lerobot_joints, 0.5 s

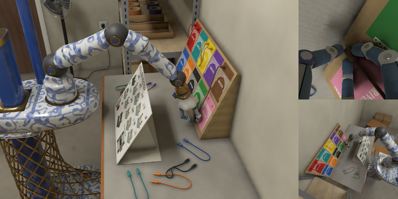R joints 19 55 11 82 -9 23 -7, 684 -118 51, 37 0 -93, 93 1 37, 16, tips 0 -17 147, 14 7 146, -14 7 146. Torso joints 585. Base. Camera 334 -1228 963, 10 81 -57, 99 -12 -1
{"j1.pos": 19.5, "j2.pos": 54.6, "j3.pos": 10.8, "j4.pos": 82.3, "j5.pos": -9.1, "j6.pos": 22.6, "j7.pos": -7.4, "grip.pos": 11, "thumb_x.pos": 0.0, "thumb_y.pos": -16.7, "thumb_z.pos": 146.7, "index_x.pos": 13.9, "index_y.pos": 6.6, "index_z.pos": 146.3, "middle_x.pos": -13.7, "middle_y.pos": 6.7, "middle_z.pos": 145.9, "t1.pos": 584.8, "forward.pos": 0.0, "left.pos": 0.0, "turn_left.pos": 0.0}

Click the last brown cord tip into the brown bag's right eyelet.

{"j1.pos": 19.3, "j2.pos": 55.2, "j3.pos": 10.8, "j4.pos": 81.3, "j5.pos": -9.1, "j6.pos": 23.0, "j7.pos": -7.4, "grip.pos": 14, "thumb_x.pos": 0.0, "thumb_y.pos": -16.8, "thumb_z.pos": 146.7, "index_x.pos": 14.9, "index_y.pos": 11.5, "index_z.pos": 147.1, "middle_x.pos": -15.7, "middle_y.pos": 10.7, "middle_z.pos": 147.8, "t1.pos": 584.6, "forward.pos": 0.1, "left.pos": 0.0, "turn_left.pos": 0.0}
